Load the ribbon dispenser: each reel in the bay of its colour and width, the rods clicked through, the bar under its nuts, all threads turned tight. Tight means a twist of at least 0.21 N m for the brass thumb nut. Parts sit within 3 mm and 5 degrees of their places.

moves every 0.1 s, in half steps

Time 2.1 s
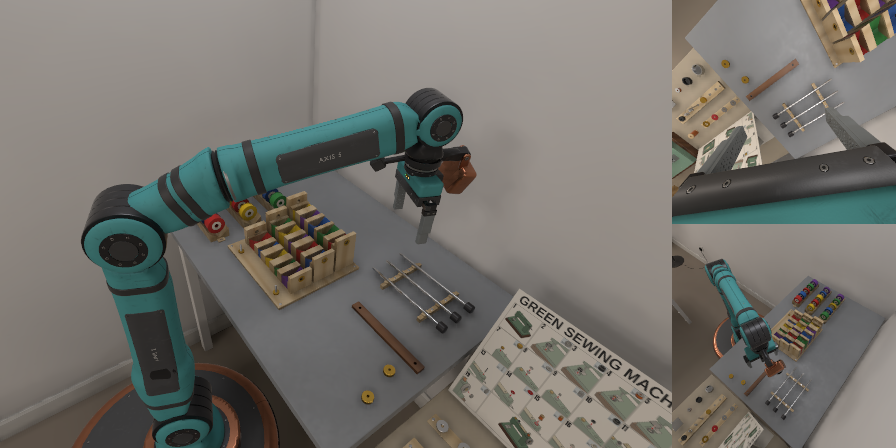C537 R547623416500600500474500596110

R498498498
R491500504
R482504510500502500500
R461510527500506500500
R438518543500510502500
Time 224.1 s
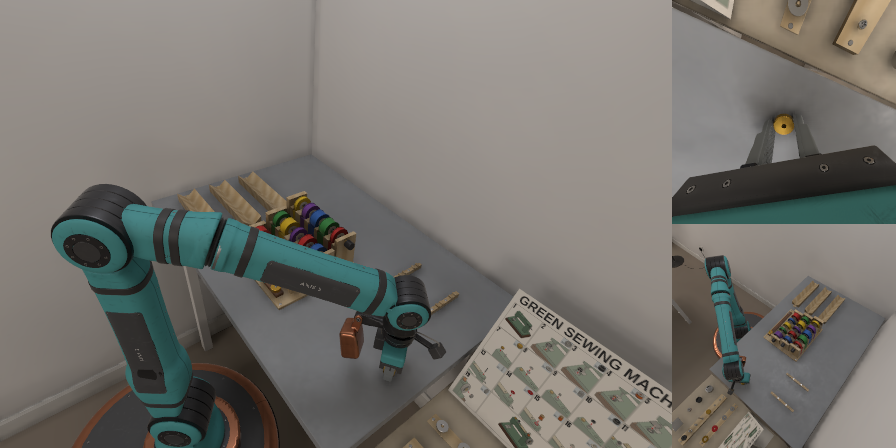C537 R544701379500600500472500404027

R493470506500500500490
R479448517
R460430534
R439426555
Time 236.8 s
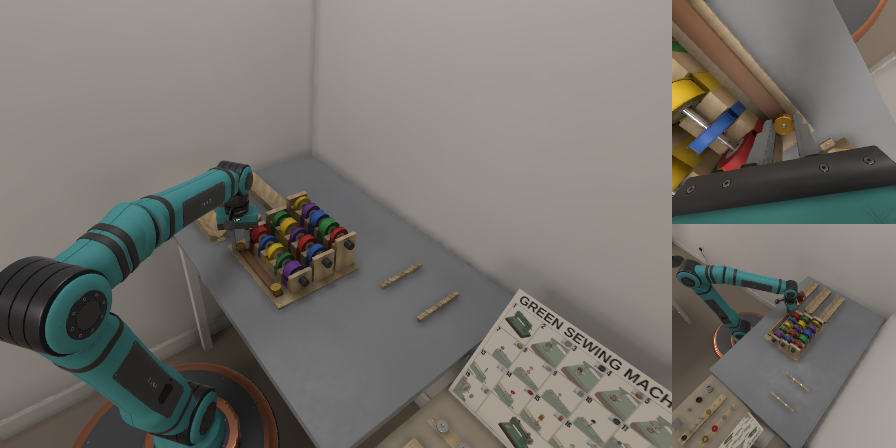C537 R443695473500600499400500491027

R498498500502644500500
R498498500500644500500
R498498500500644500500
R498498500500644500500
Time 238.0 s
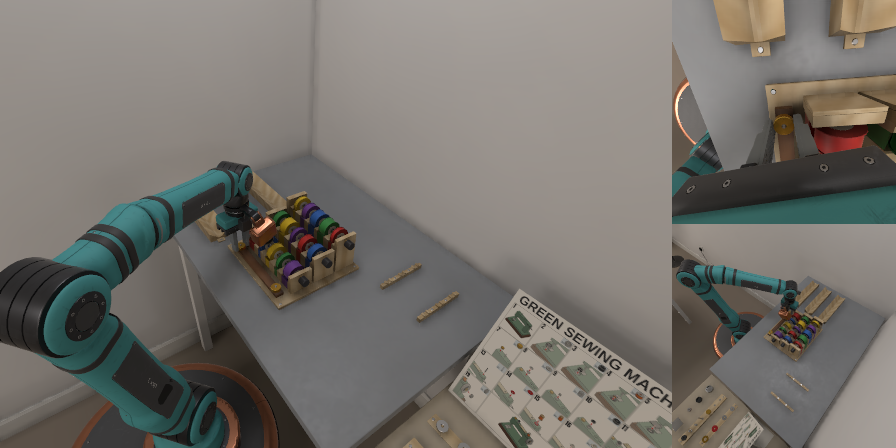C537 R443695473500600500576500566027

R498500500500610500500
R498500500500570500500
hold
hold
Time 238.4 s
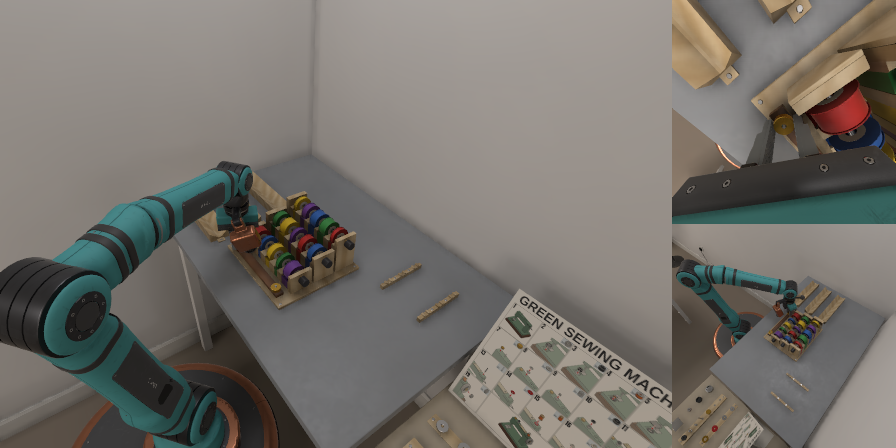C537 R443695473500600500598500522027

hold
hold
R498498498500500500510
R498498498500500500504
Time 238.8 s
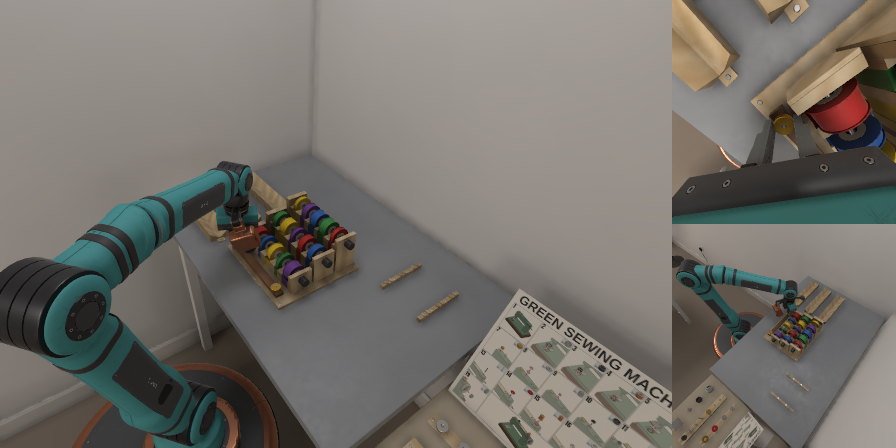C537 R443695473500600500598500521036

hold
hold
R500498500500498500500
R500488500500480500500
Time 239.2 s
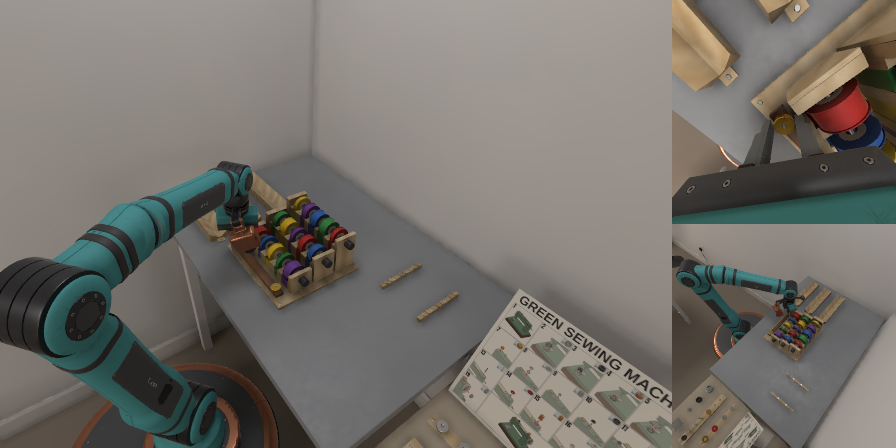C537 R443695473500600500598500522031

R500476500500456500500
R498474498500422500500
R498482498500394500500
R498492498500374500500
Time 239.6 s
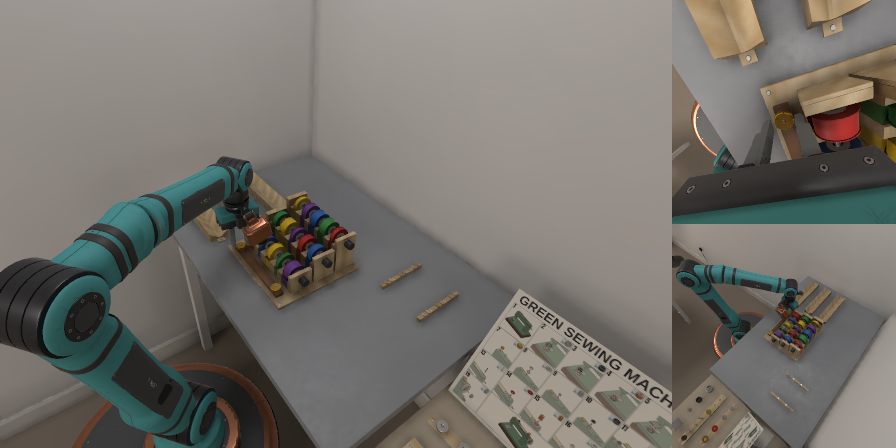C537 R443691473499600500578501563031

R498496498500366500500
R498498498500362500500
R498498498502362500500
R500498498502362500500
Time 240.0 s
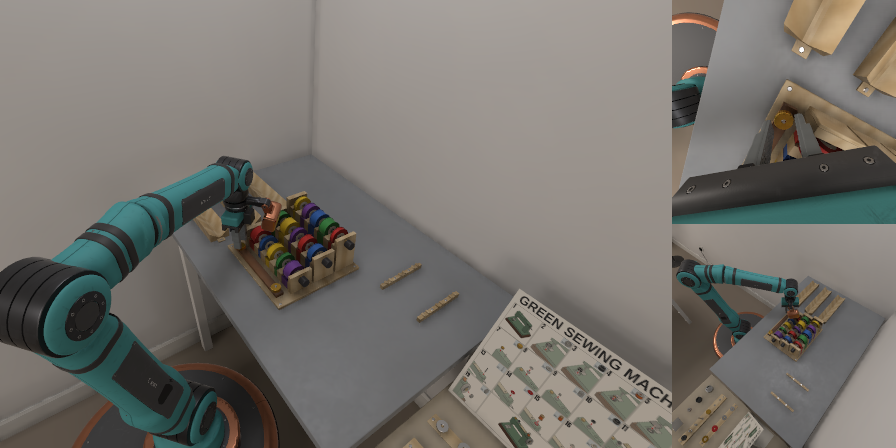C537 R443691473499600499509501600031

R500498498502362500500
R500498498500362500500
R498498498500362500500
R498498500500362500500
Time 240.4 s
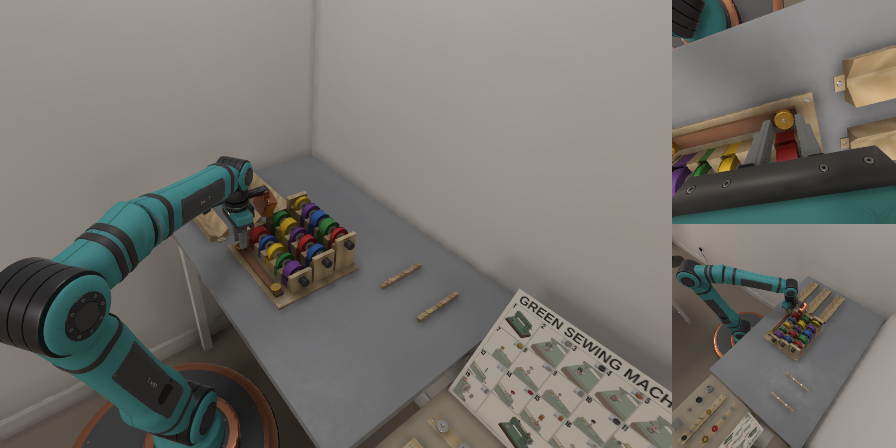C537 R443691473500600499434500575031

R498498500502362500500
R498498498502364500500
R498498498500364500500
R498498498500362500500
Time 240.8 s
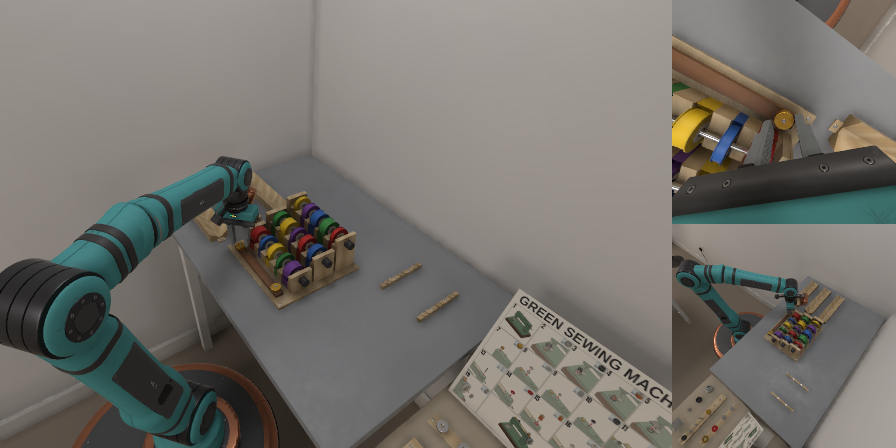C537 R443691473500600500401500515031

R500498500500362500500
R500498498500362500500
R500498498500362500500
R498498498500362500500
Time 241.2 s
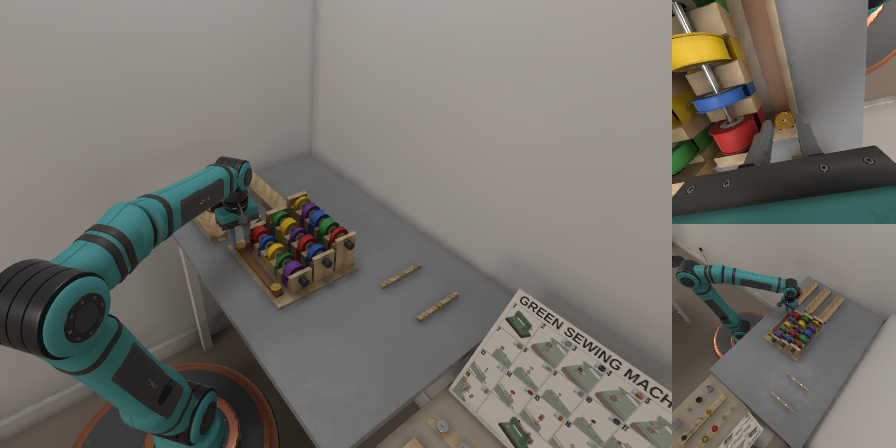C537 R443691473501600500427501431031

R498498500500362500500
R498498500500364500500
R498498498498364500500
R498504498498362500500
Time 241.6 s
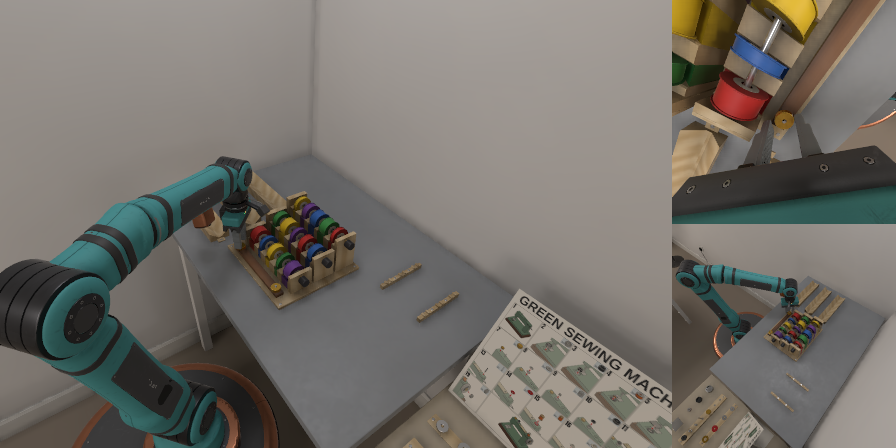C537 R443691473500600501488501401031

R498508498498362500500
R498514500500376500500
R500516498500398500500
R500514498500430500500
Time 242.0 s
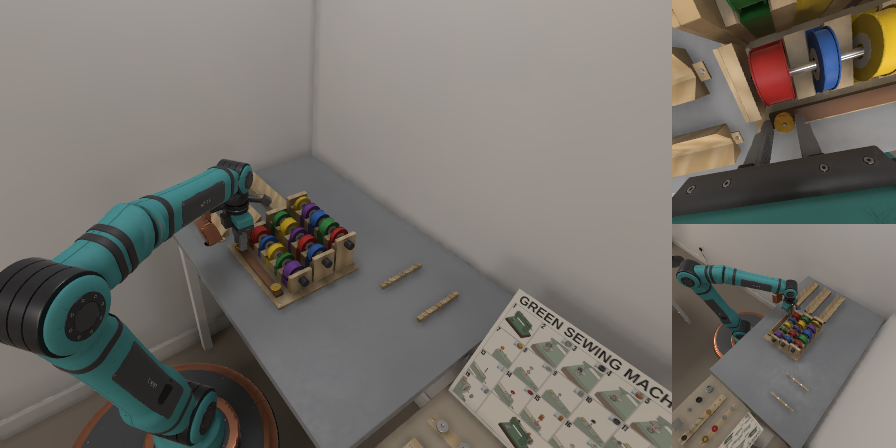C537 R443694473500600500563500422031

R498508498500462500489
hold
hold
hold
hold
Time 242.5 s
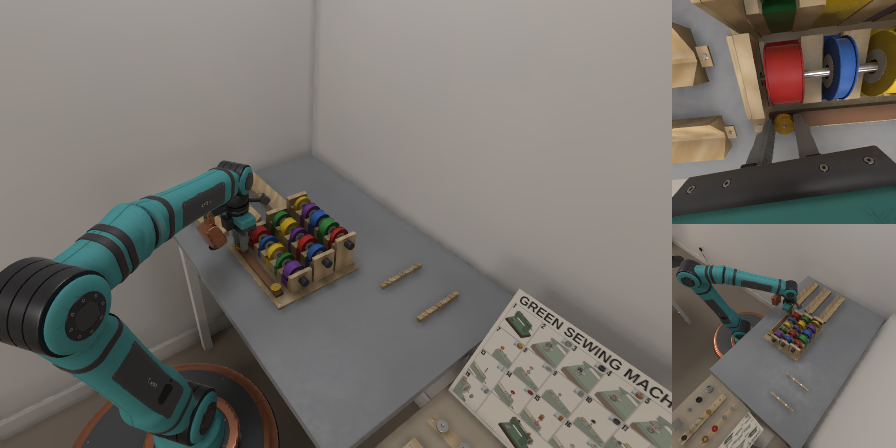C537 R443694473500600500571500430027

R498500498500524500490
R498500498500560500500
R498500498500598500500
R498500498500624500500
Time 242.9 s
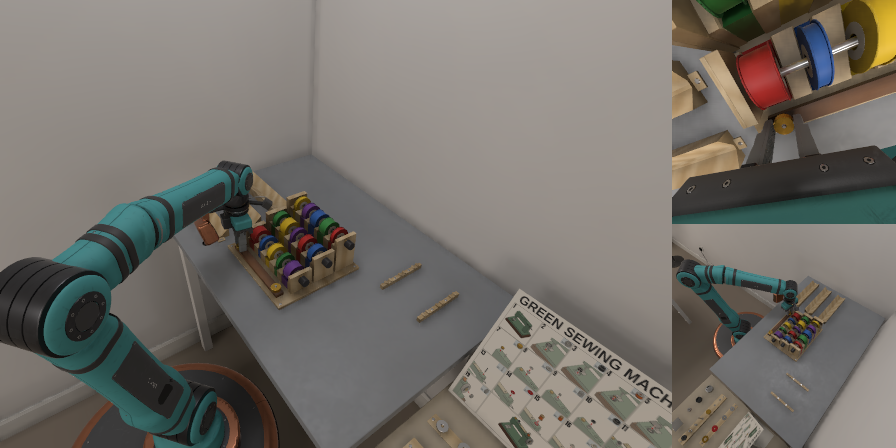C537 R443694473500600500541500409027

R498500498500636500500
R498500498500642500500
R498500498500642500500
R498500500500644500500
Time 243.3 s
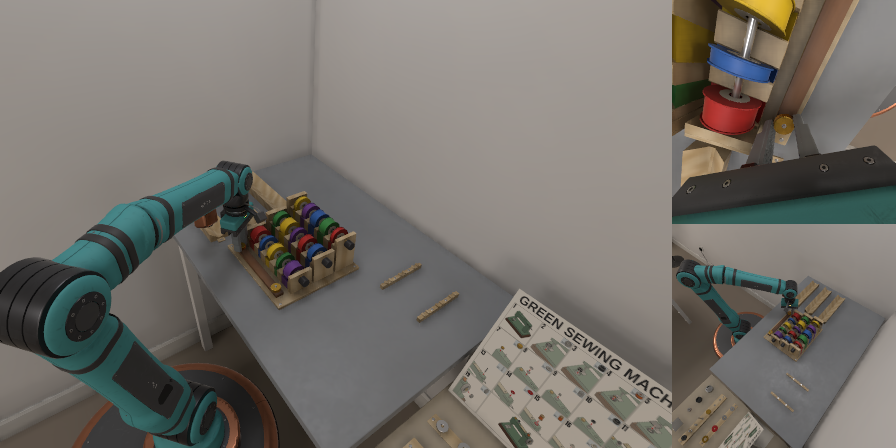C537 R443694473500600500471500404027

R498500500500644500500
R498500500500644500500
R498500500500644500500
R498500500500642500500
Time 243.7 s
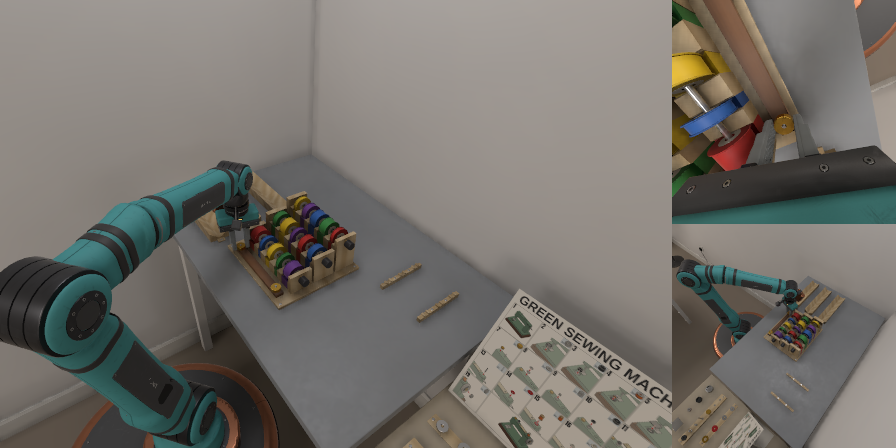C537 R443694472500600499405500467026

R498500500502642500500
R498500500502644500500
R498500500502644500500
R498500500500644500500
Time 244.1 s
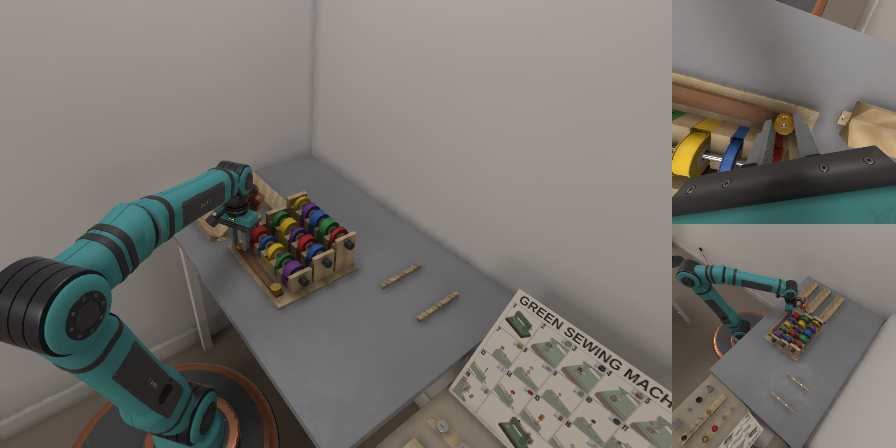C537 R443695472500600500412500548026

R498500500500644500500
R500500500500644500500
R500500500500644498500
R500500500500642498500
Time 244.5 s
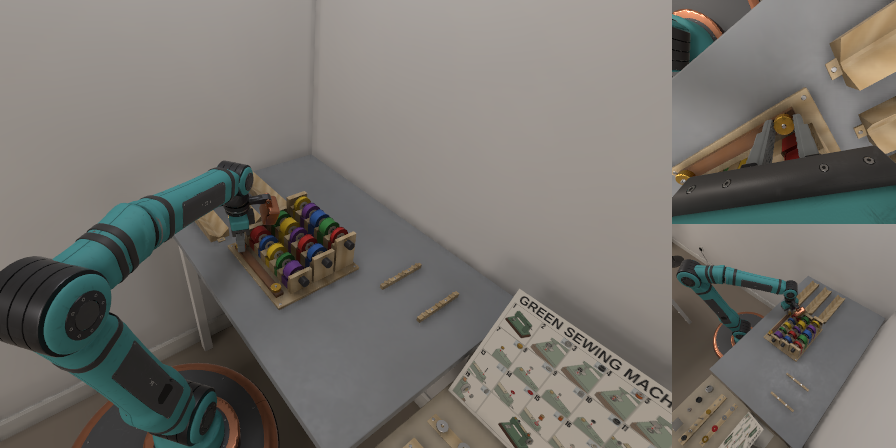C537 R443695473499600500477500597026

R500500500500642498500
R500500500500644498500
R500500500500644500500
R500500500500644500500
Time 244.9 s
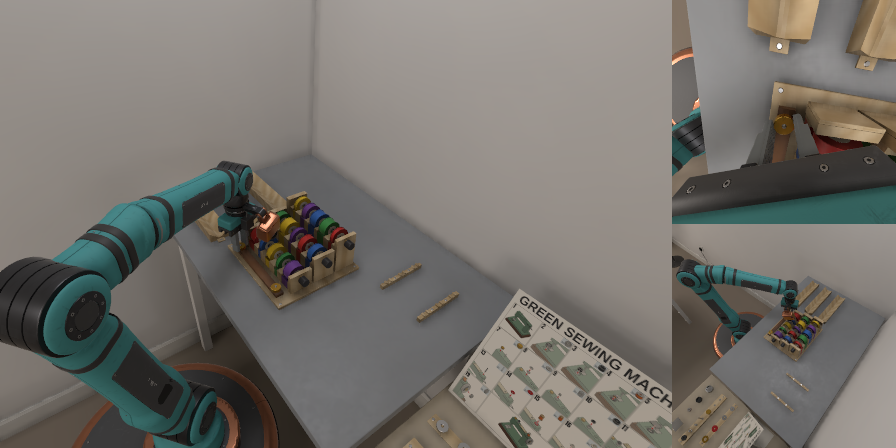C537 R443695473499600500557500582026

R500500500500638500500
R500500498500628500500
R500500498500598500500
R500500498500558500500
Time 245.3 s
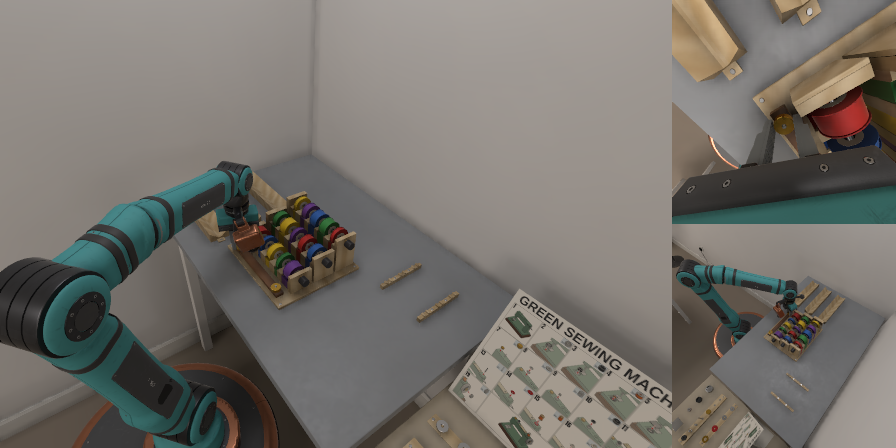C537 R443695473500600501596500527026

hold
hold
hold
hold
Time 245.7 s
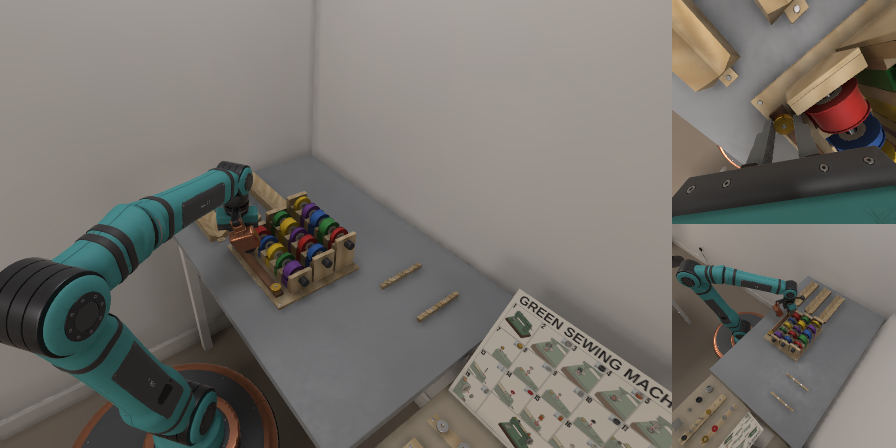C537 R443695473500600501598500521026

R500500498498500500510
R500500498498500500504
R498496500500494500500
R498484500500474500500
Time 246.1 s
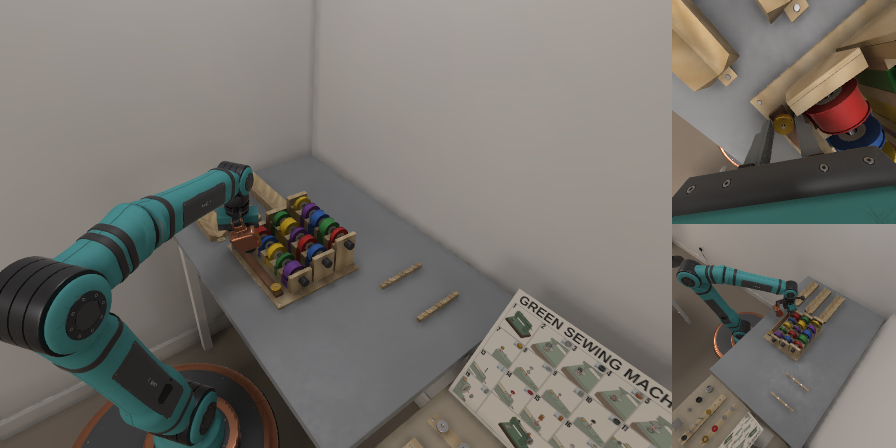C537 R443695473500600500597500522030

R498472498500446500500
R498476498500412500500
R498484498500386500500
R498494498502370500500
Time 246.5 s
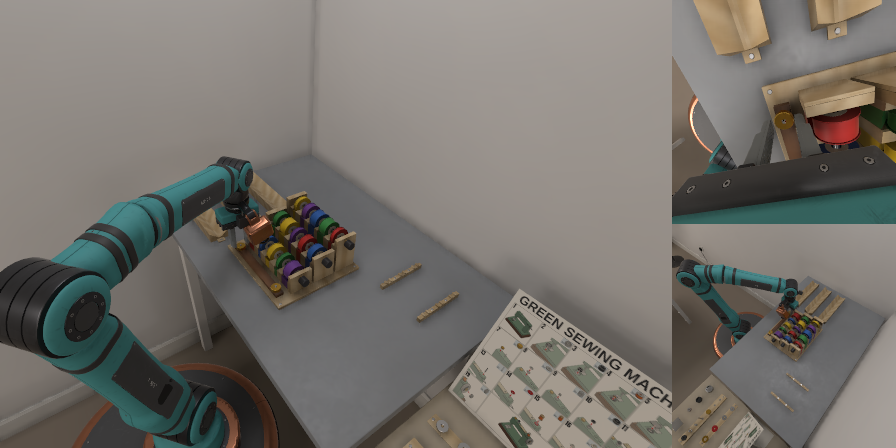C537 R443692473499600500580501560030

R498498498502364500500
R498498498502362500500
R500498498500362498500
R500498500500362498500
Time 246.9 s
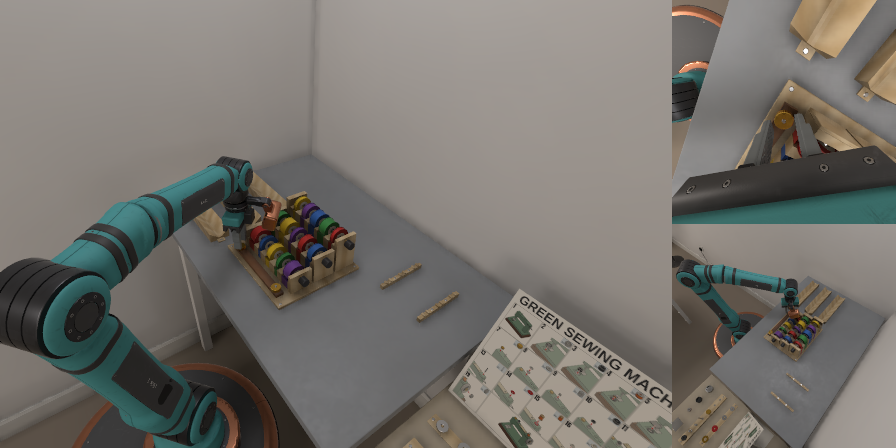C537 R443691473500600500503500600030

R500498498500362500500
R498498498500362500500
R498498498500362500500
R498498498502364500500
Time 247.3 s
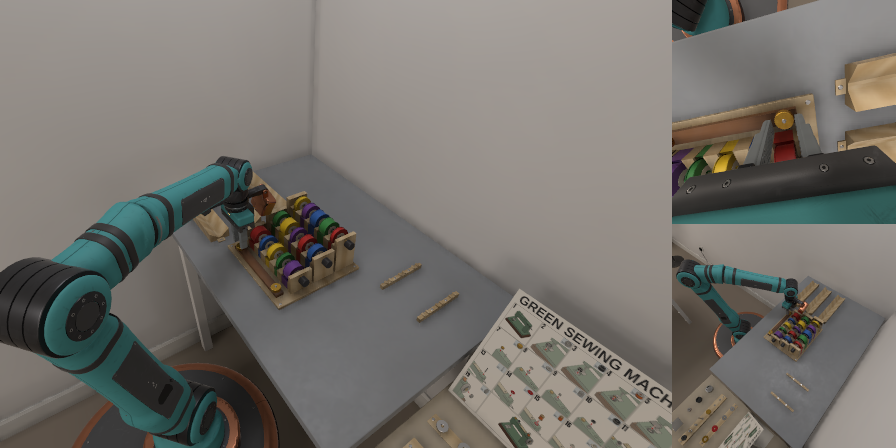C537 R443691473500600499430501571030

R498498498500364500500
R498498498500362502500
R498498500500362500500
R500498500500362500500
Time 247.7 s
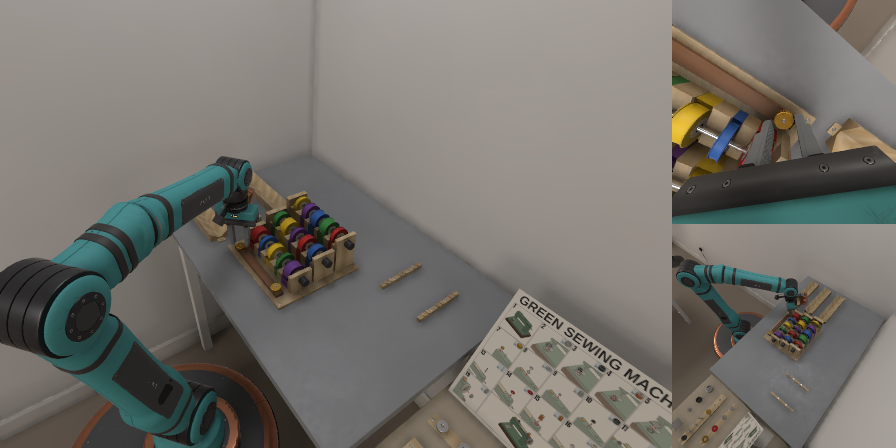C537 R443691473500600500400500499030

R500498498500362500500
R500498498500362500500
R498498498500362502500
R498498500500364500500
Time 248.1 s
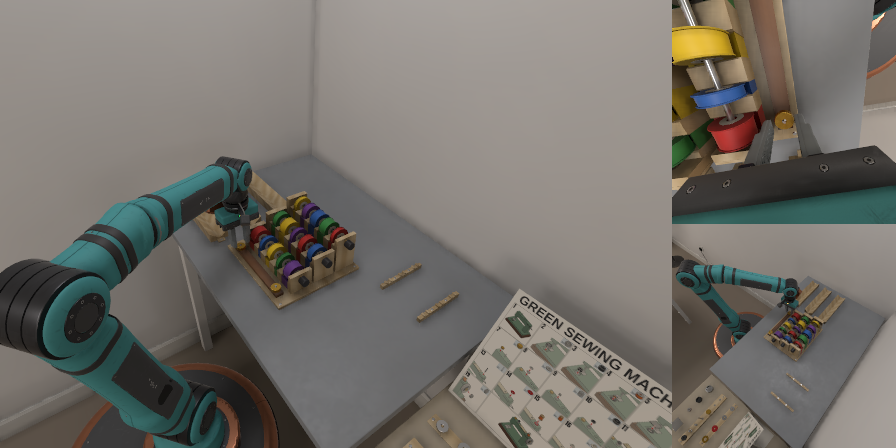C537 R443691473500600500431500427030

R498498500500364500500
R498498498500362500500
R498500498498362500500
R498504498498362500500
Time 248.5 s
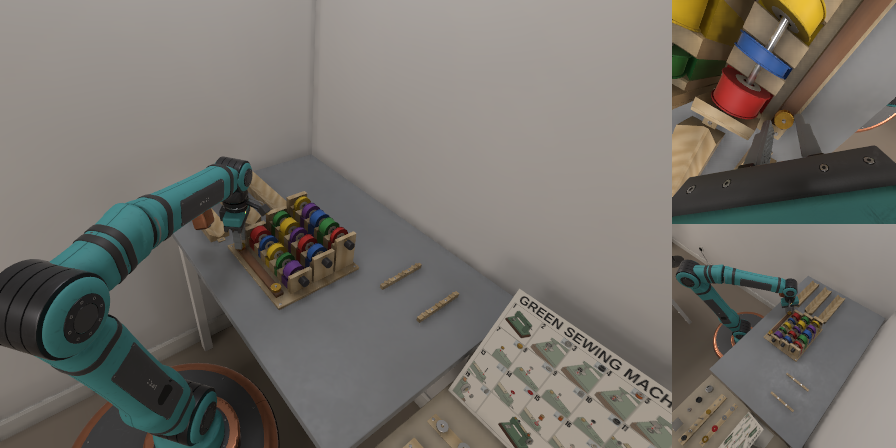C537 R443691473500600500505500400030

R498510500500366500500
R500514500500382500500
R500516498500406500500
R500512498500440498500
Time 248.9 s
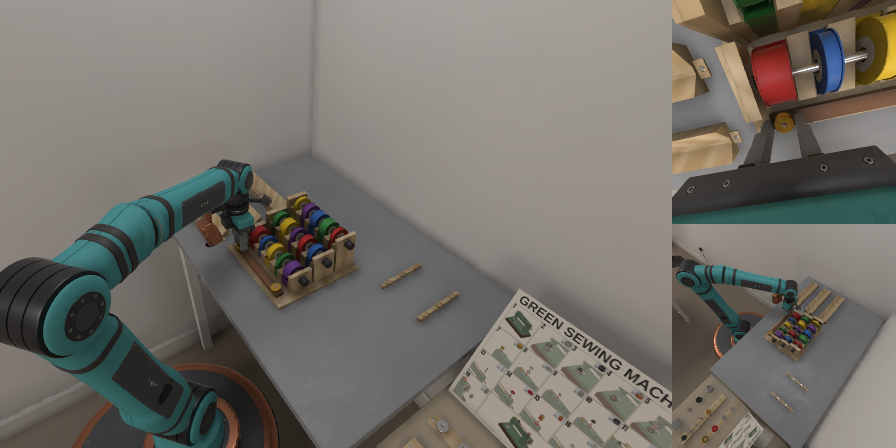C537 R443694473500600500565500424030

R498506498500470498490
hold
R498500498500498500500
hold
R498500498500504500500
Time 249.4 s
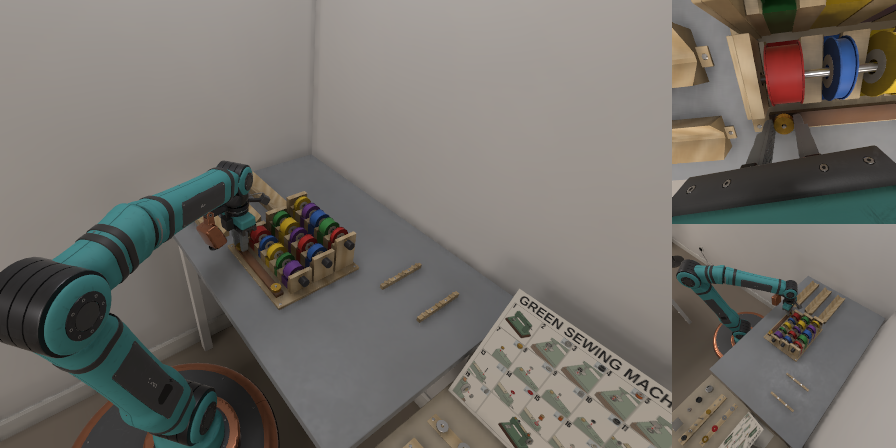C537 R443694473500600500571500430027

R498500498500534500490
R498500498500572500500
R498500498500608500500
R498500498500630500500
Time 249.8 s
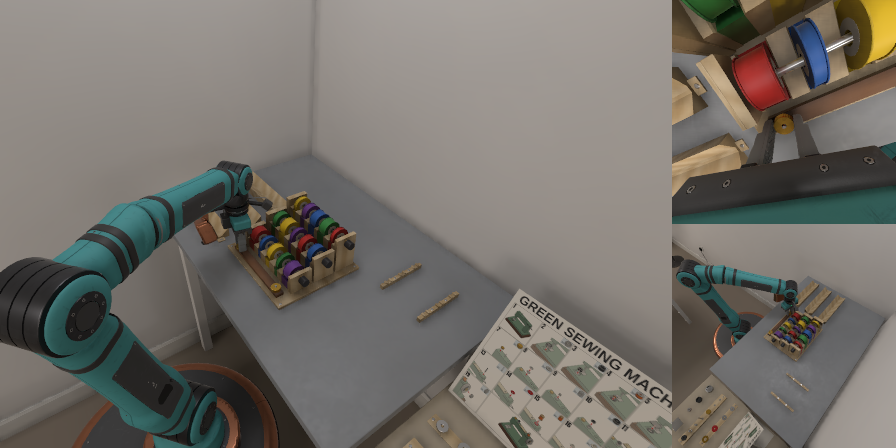C537 R443694473500600500545500411026

R498500498500640500500
R498500498500642500500
R498500498500642500500
R498500500500642500500
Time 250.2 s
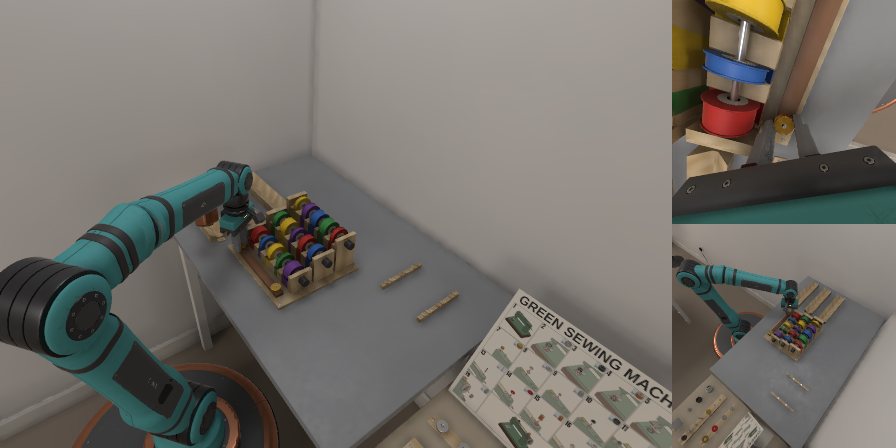C537 R443695473500600500456500410026

R498500500500644500500
R498500500502644500500
R498500500502644500500
R498500500502644500500
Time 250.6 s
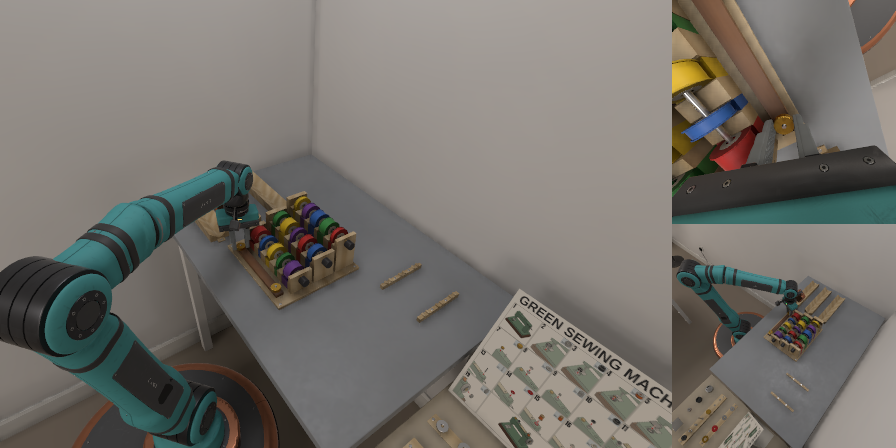C537 R443695472500600499404500473026

R498500500502644500500
R498500500502644500500
R498500500502644500500
R498500500500644500500
